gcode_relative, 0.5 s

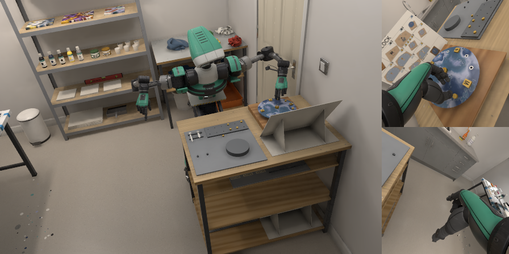R 400 -474 178, -1 0 -100, 94 -35 0, 70, tips 15 -12 123, 16 102 125, 6 44 74, -10 40 66, -22 39 60. L 417 409 104, -1 -1 -100, -86 50 0, 23, tips 16 -27 125, 24 -65 126, 6 -65 125, -10 -40 66, -21 -39 59. Base. Camera 2096 -416 1246, -80 10 -59, 21 97 -12

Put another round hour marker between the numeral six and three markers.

T1 G91 G1 X0.0 Y0.0 Z0.0 A0.0 B0.0 C0.0 S69.8
T2 G91 G1 X35.2 Y-105.2 Z8.8 A0.2 B0.1 C-4.1 S25.0
T2 M100 (thumb) -0.5 -1.2 -0.7
T2 M100 (middle) 0.0 0.0 -1.0
